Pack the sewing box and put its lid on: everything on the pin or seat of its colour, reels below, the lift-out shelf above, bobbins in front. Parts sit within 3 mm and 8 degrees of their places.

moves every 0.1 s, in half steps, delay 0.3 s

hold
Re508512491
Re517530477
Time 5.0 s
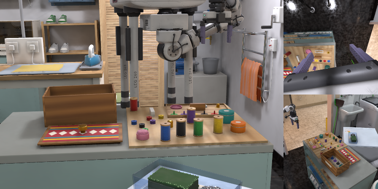C513 R580533624500600499597500526110e615507701

Re523544467
Re518536473
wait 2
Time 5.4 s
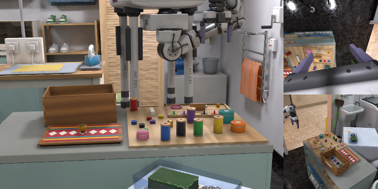C513 R580533624500600499597500526110e618513697

hold
B504496500
B512488500
B522478500
B529471500
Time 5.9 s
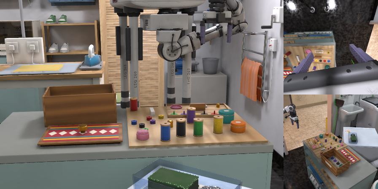C513 R580533624500600499597500526110e619515695

B530470500
B526475500
B516484500
hold
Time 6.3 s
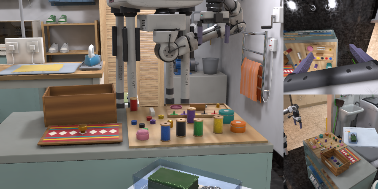C513 R573533613500600499597500526110e611515682

hold
hold
hold
hold
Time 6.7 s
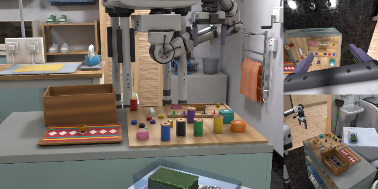C513 R569533606500600499597500526110e608515677

hold
hold
hold
R496510470e490472494
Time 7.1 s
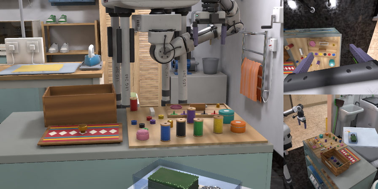C513 R569533606500600499597500526110e609515677

R493518441500496500460e485460474
R494518434500484500460e486462464
R494516442500470500460
R494516445500462500500
R494518442498460499460e496494452
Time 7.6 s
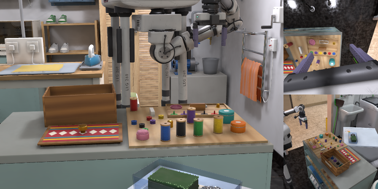C513 R569535598501600500596500528110e606509673

R494520434497462500465e502510439
R493522428499462502500e497504436
R493524423500462500500
R492524420498460499500
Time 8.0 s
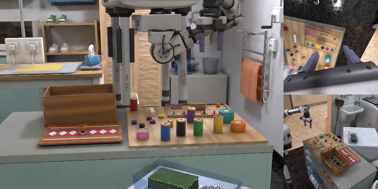C513 R567539586501600500585499552070e605507662

R492524417498460499500e485498432
R494524415500462500500e490520423
R492526414499462502500e487522420
R491528416497462500500
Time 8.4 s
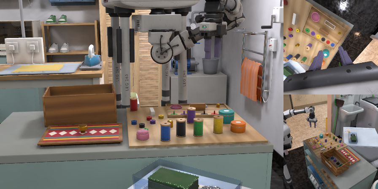C513 R566545568501600500564499576047e602505648

R491526416498462499500
R491524416500462500500
R492524417500460500500
R493526423498460499500
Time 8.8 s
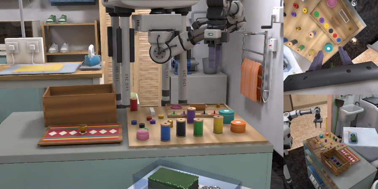C513 R564549553500600500544500590047e598508633

R493526428497462500500
R494526434497462500500
R494528439500462500500
R493530444500464500500
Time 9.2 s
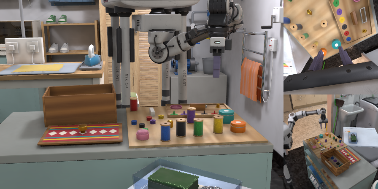C513 R563555534500600501514499599047e591510619

R494542439498472499500
R495554438498484499500
R496562452
R498558472499498502500
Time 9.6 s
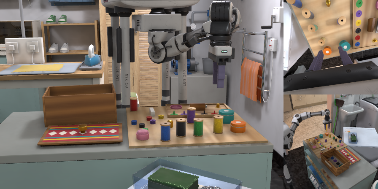C513 R561561523500600501491499600047e584514608

R499534489
R500512497
hold
hold
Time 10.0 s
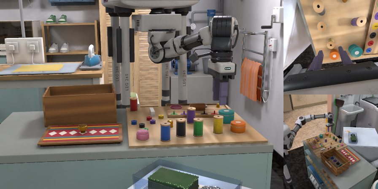C513 R561573515500600501486499599047e581520603

R503514505
R503530508
R503542505
R500544503
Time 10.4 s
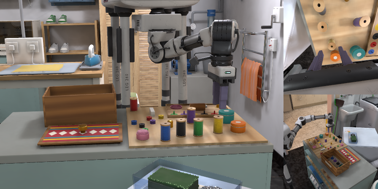C513 R561574515500600500486500599047e582521603

R500542500
R500534500
R500522500
R500512500500500500460
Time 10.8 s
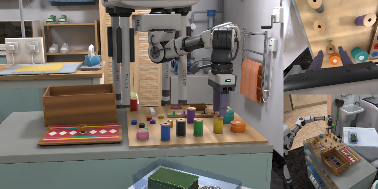C513 R561583516500600500486500599047e584525604

R500506500500500500460
R500504500500500500460
hold
R500502500500500500462
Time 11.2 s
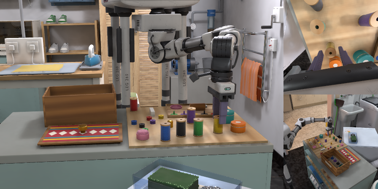C513 R561586516500600500486500599047e584526603

hold
R500500500
hold
hold
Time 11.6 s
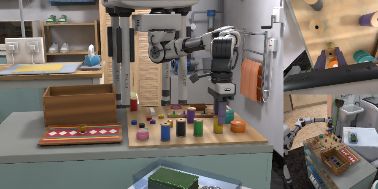C513 R561587516500600500486500599029e584526603

R485474508
R467450519
R440442536
R419456549
R403464554
R402468556
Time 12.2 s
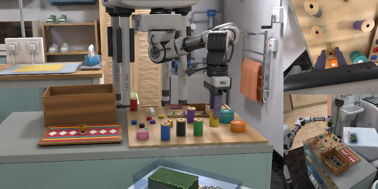C513 R555579520500600500486500599029e585521605

R401470557e492482501
R401472557501500498500e490494494
R401474557
R401474557
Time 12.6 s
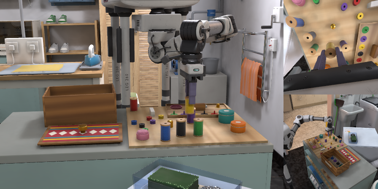C513 R532571533500600499486501599029e584515608

R401472557e477504478
R401472557e472508474
R401474557
R401474557
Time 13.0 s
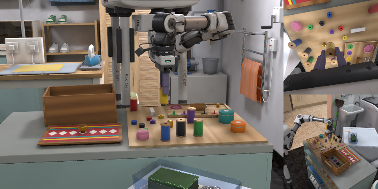C513 R514566543501600499486501599029e580513605

R401472557
R402474556e449502464
R402474556e443508462
R402474556
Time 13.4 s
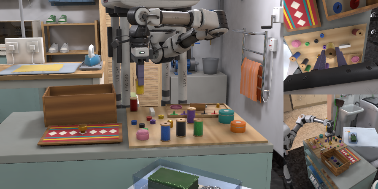C513 R493560555501600500486501599029e571510600

R401476557
R400480559e424494469
R401494557e419516462
R405510553
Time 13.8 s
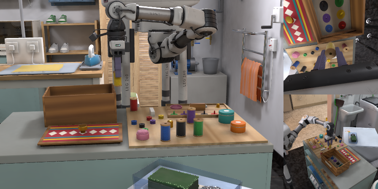C513 R469554568500600499486501599029e558509593

R425546541
R452576528
R478584513
R493570505
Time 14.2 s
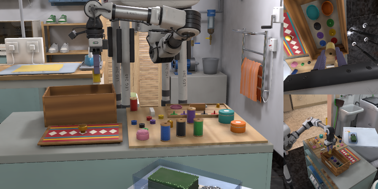C513 R452560578500600500486500599029e542511587

R500540500
R501514498
hold
R500500500
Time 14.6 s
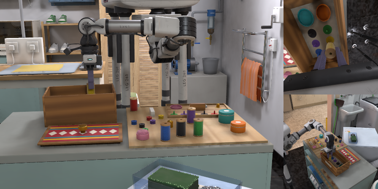C513 R450572579500600500486500599029e541517584

R500502500
R498506499
R497512497
R498514499500500503500
R501516498
R501518498
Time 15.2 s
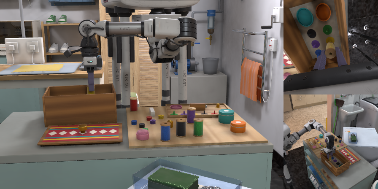C513 R450573579500600500486500599029e540517584

R500520500
R499524502
R500528500
R500532500
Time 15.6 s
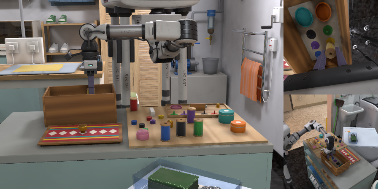C513 R450577578499600500486500599029e541519584

R500532500
R500530500
R500524500
R500516500
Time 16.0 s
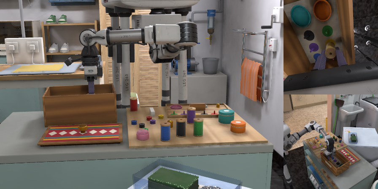C513 R450583579499600500486500599029e541522583

R500510500500500500511
hold
hold
hold
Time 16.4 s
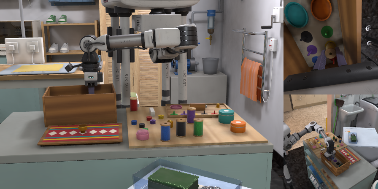C513 R450587579499600500486500599029e541524582

hold
hold
hold
hold
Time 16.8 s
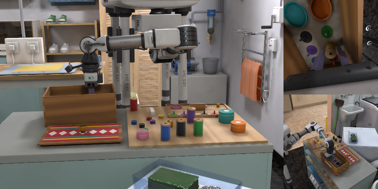C513 R450587579499600500486500599040e541524582

R500472500
R503442500
R513418500
R527414502498500499507
R553426506
R577444508501500498500
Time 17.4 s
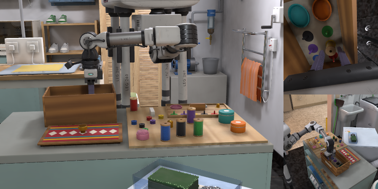C513 R451577579498600500486500599040e542519584

R594464510
R599480511
R600494512e591514538
R599506511501502498500
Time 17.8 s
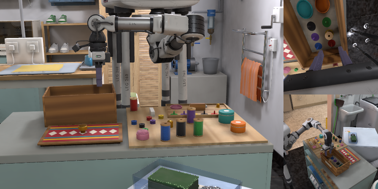C513 R465564580499600499486500599047e556514590

R590530509
R573552507501500498500
R543560505
R519552503
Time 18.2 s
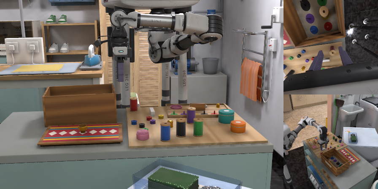C513 R483565582499600500487500599047e574518598

R504532501
hold
hold
R500500500
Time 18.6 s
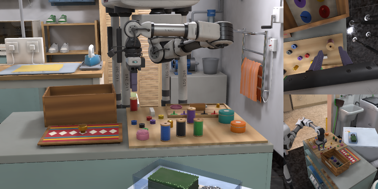C513 R491576583500600500486500599047e580523601

R500502500
R498512499
R498522499
R498530499
R500534500
